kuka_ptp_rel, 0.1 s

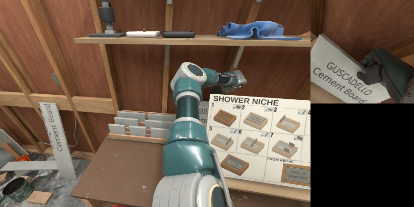R joints 132 67 72 63 -79 -66 -77, 7 -826 184, -2 2 -100, 43 -90 -3, 9, tips 14 35 124, 21 59 126, 4 58 126, -13 57 123, -28 54 109. Torso joints 720. Base. Head -66 33. Camera 87 -89 601, 34 -76 -55, -91 -41 0

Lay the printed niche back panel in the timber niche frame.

GRIP(10.1)
SET_middle({middle_x 1.0, middle_y 0.3, middle_z -0.1})
SET_little({little_x 0.0, little_y 1.0, little_z 0.1})
